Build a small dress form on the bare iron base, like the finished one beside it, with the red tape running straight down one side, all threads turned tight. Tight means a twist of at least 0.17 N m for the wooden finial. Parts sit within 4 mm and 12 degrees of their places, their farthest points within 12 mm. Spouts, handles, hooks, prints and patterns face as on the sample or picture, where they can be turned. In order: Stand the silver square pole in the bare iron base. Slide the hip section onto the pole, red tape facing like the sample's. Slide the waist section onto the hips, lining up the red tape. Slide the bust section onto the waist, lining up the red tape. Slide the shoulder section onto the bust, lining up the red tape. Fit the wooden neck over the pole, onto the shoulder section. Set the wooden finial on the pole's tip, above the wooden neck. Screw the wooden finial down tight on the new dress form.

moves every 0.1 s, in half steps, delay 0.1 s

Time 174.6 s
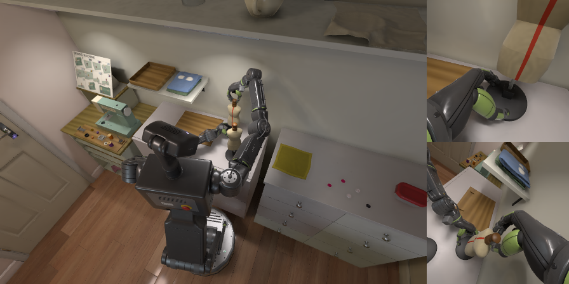C553 R517705488499600500416499555023t515527624i524565625m506565625r490540566l479539559e542689411 L509778488573567513509509401067t516494625i524413625m506412625r490460566l479461560e410743418

R499500501501584499500t500506499i499499500m500497499
R496500502501596499500t501514497i499498499m500493498r500500498l500500498
R493500502500602500500t502520495i499495498m500490497r500500497 Lm498501501
R494498503500604500500t502517495m500490496l501500497 L497518500
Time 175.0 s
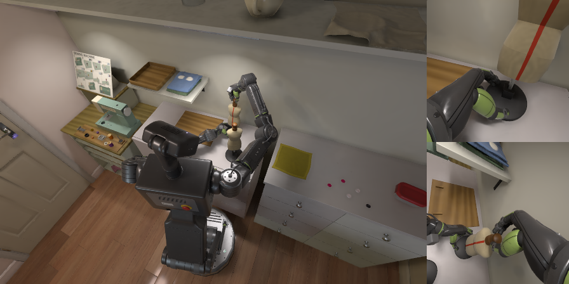C553 R516705488500600500459500591020t515529624i523562625m506566625r491540565l479539559e550693405 L509778488573567513509509401066t515494625i524413625m506412625r490460566l479461560e410743419

R494498503500604500500t501517495i499494498m499487496r500500497e478482518
R496498504501602501500r500500497l501500498
R496498504501604501500l500500498 Lt494494499
R497498503500592500500r499500497l500500498
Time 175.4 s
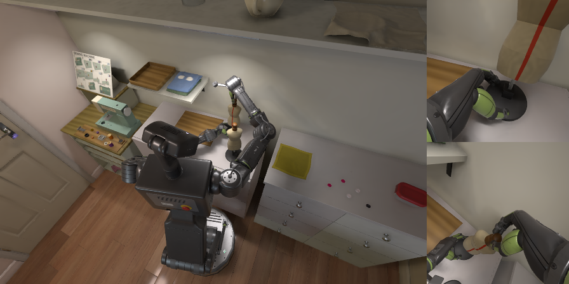C553 R516705489500600500533500594018t515530624i523560624m506565626r491540561l480539556e546690408 L509778488573567513509509401066t515494625i524413625m506412626r490460566l479461560e410743419

R497498500499552499500 Lm499501500
R499498499500518500500t500515495i500497499m500489495r500501497l500501498
Rt500511497i500498500m501490496r500501498l500501498
hold
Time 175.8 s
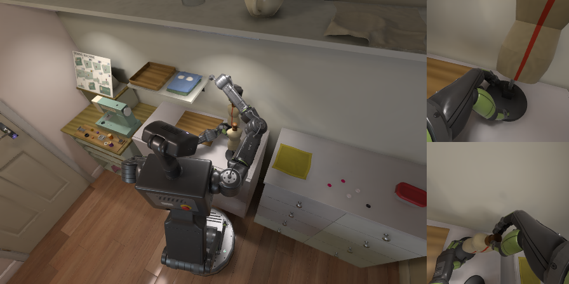C553 R515705489500600501570500572018t515530624i523560624m505565626r490540558l479540553e538688413 L509778488573567513509509401067t515495624i524413625m506413625r490460566l479461560e410743418

Rr500501499l500501499
R500498500 Lm499501501
Lt494493500
R500500500r499501499l500501499
Lm499501501
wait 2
R500500500499484499500t499508498i500499500m499494498r500501500
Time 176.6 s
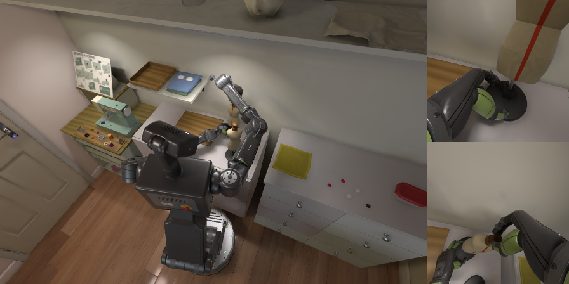C553 R515705489499600501570500572018t515530624i523560625m507565626r490542556l478542551e538688413 L509778488573567513509509401067t515494624i524413625m506412625r490460566l479461560e410743418

R501500499499464499500t500502500i500499500m500498500r500501500e528500485
R503500497499432501500t500498500i500502500m500501500r500499500
R504500496499404501500t500497500i500504500m501504500r500499500
R507502495500390503500t500496500i500505500m500505500
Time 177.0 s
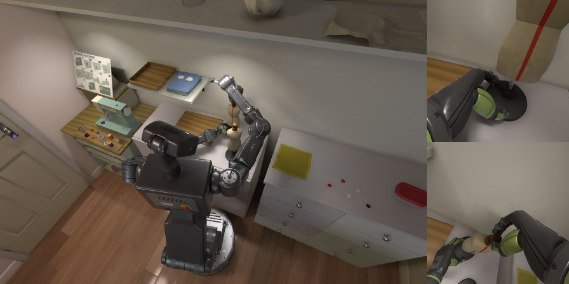C553 R515705489500600500547500588020t516528625i523561625m506566626r490542556l478542551e544689410 L509778488573567513509509401067t515494624i524413625m506412625r490460566l479461560e410743418

R506500497500386503500
R503498497501388501500i500504500m500501499r500499504l500499501 Lt494492499m499502500
R500498497501392501500m500499499l501498505
R501498499501396501500i500503500r500499507l500498504
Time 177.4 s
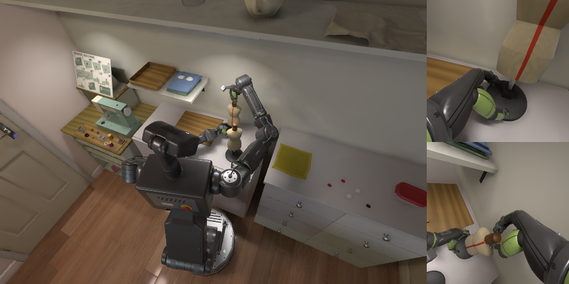C553 R516705488500600500468500595029t516525625i523566625m507571626r490541557l478542551e551693405 L509778488573567513509509401067t515494624i524413625m506412625r490460566l479461560e410743418

R501496499500402500500t499500500l501498505 Lt494492500
R500498497500426500500r500500504l501499504
R498498496501464501500r500500502l501500504
Rr500500502l500500502
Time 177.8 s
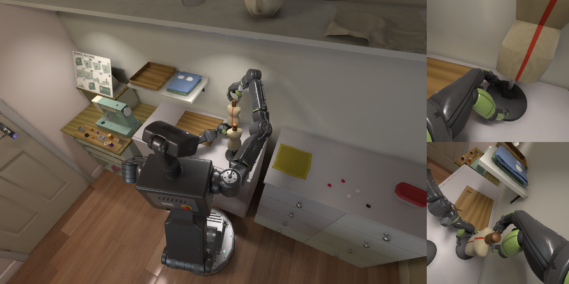C553 R516705488499600500415499553030t515524625i524569625m507570625r490540564l479539557e542688411 L509778488573567513509509401067t515494624i524413625m506412625r490460566l479461560e410743418

Rl500500501 Lm499502501
hold
hold
R499500501
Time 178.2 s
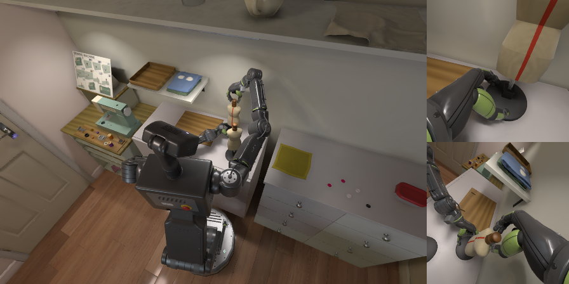C553 R517705487499600500413499550030t515524625i524569625m507570625r490540566l479539559e542688411 L509778488573567513509509401066t515494624i524413625m506412625r490460566l479461560e410743418

R500500503
hold
Lt493491500
hold
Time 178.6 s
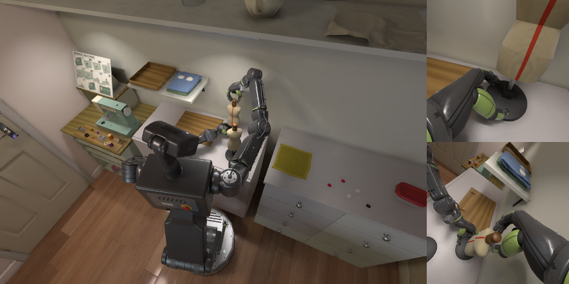C553 R517705488499600500414499550030t515524625i524569625m507570625r490540566l479539559e541688411 L509778488573567513509509401067t515494624i524413625m506412625r490460566l479461560e410743418

hold
hold
R500498503500504500500t500506500i500497501m500495500
R500498506500512500500
R499498504499532499500t500506500i500496500m500495500 Lt493492499
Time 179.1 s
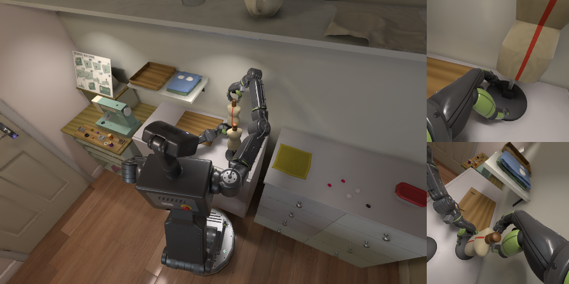C553 R517705488499600500414499551028t515526625i524568625m507568625r490540566l479539559e541688411 L509778488573567513509509401066t515494625i524413625m506412625r490460566l479461560e410743418

R500500503499556499500t500502499i500498499m500499499 Lm498503500
R499500501501580499500t501508497i500496498m499496498r500500499l500500499e545518471
R497500503501594499500t502515495i499493498m499493497r500500497l500500497 Lt493491499
R496500502501602501500t502519494i499492498m499491497l501500497
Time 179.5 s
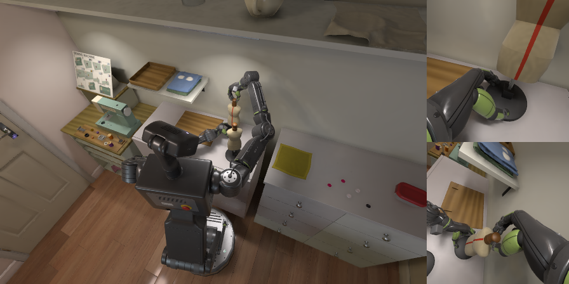C553 R517705489500600500440500580022t515529624i524565625m507566625r490540566l479539559e548691407 L509778488573567513509509401067t515494624i524413625m506412625r490460566l479461560e410743418

R494498503501604501500i499492498m500491497r500500497
R493498505500604500500m500491497r500500497l501501498
R493498505500602500500l501501498
R494498503500602500500r500500497l500500498 Lm499504500
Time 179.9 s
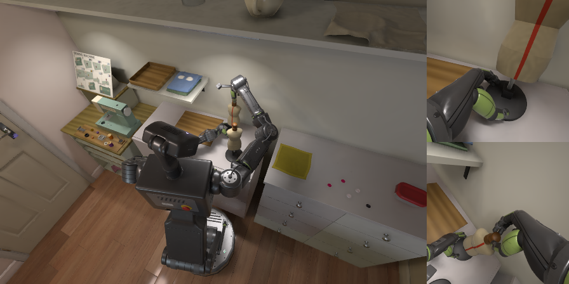C553 R516705489500600500511500599020t515530624i524564625m506566625r490540562l479539556e549690406 L509778488573567513509509401066t515494624i524413625m506412625r490460566l479461560e410743419

R497496503500598500500l500500498 Lm500504501
R499496501500562500500r500501497l500500498
R499496499500524500500
Rt502514496i499494498m500492497l500501498
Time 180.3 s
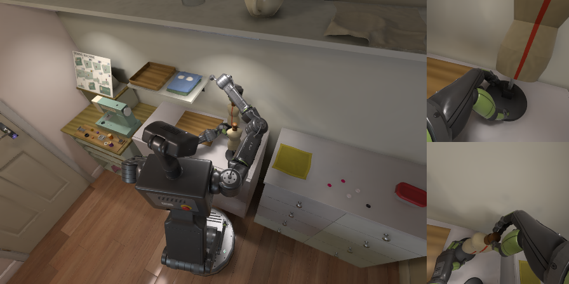C553 R515705490499600500568500574020t515530624i524564625m506566625r490540559l479540553e538687413 L509778488573567513509509401067t515494624i524413625m507413625r490460566l479461560e410743418

Rt501512497i499495499m500493498r500501499
hold
Rt501512497r500501499l500501499 Lt493490500m499503500
Rr499501499
R499496499
